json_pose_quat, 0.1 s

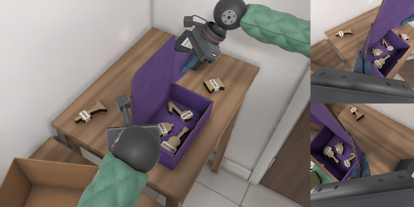R 707 -295 140, 27 47 -84, 90 -44 4, 2. L 624 -25 152, 60 -39 -69, -58 -82 -4, 2. Base. Camera 264 225 764, 48 -44 -76, -66 -75 1
{"right": {"position": [0.707, -0.295, 0.140], "rotation": [0.131, -0.812, -0.512, -0.247], "gripper": 0.002}, "left": {"position": [0.624, -0.025, 0.152], "rotation": [0.100, 0.875, -0.287, 0.378], "gripper": 0.002}, "base": [0.000, 0.000, 0.000]}

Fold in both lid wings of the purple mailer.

{"right": {"position": [0.691, -0.286, 0.135], "rotation": [0.090, -0.880, -0.357, -0.300], "gripper": 0.000}, "left": {"position": [0.613, -0.046, 0.147], "rotation": [0.023, 0.898, -0.120, 0.423], "gripper": 0.000}}
